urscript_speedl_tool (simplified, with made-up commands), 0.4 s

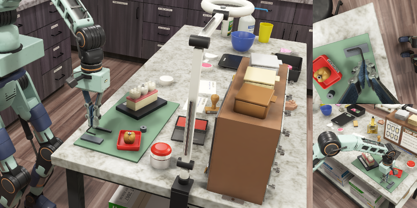R -169 646 1038, 1 100 -2, -93 1 37, 3. Base. Camera 701, 3 48 88, 100 -5 0

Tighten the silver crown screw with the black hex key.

speedl(in_tool([0.000, 0.002, 0.003, 0.00, 0.00, 0.00]), a=5)
rq_move(255)
set_base([0.000, 0.000, 0.000])
